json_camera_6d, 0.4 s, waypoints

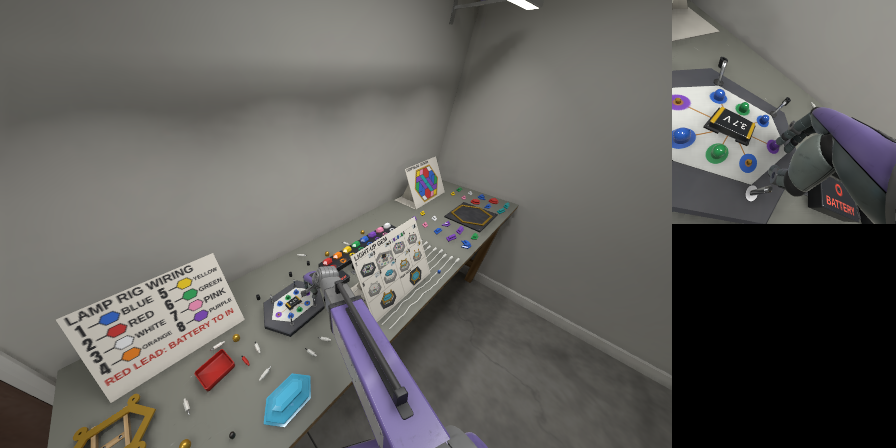R -107 292 963, -2 81 59, -53 -50 68, 29, tips 15 26 122, 24 72 123, 6 69 123, -9 32 78, -18 32 70. Base. Camera 1704, 0 -82 -57
{"arm": {"position": [-0.107, 0.292, 0.963], "rotation": [-0.845, 0.302, -0.441, -0.534, -0.502, 0.681], "gripper": 0.029, "thumb": [0.015, 0.026, 0.122], "index": [0.024, 0.072, 0.123], "middle": [0.006, 0.069, 0.123], "ring": [-0.009, 0.032, 0.078], "little": [-0.018, 0.032, 0.070]}, "base": [0.000, 0.000, 0.000]}

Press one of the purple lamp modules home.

{"arm": {"position": [-0.105, 0.303, 0.965], "rotation": [-0.844, 0.308, -0.439, -0.536, -0.481, 0.694], "gripper": 0.027, "thumb": [0.015, 0.026, 0.122], "index": [0.023, 0.067, 0.122], "middle": [0.006, 0.069, 0.123], "ring": [-0.009, 0.031, 0.078], "little": [-0.018, 0.032, 0.070]}, "base": [0.000, 0.000, 0.000]}
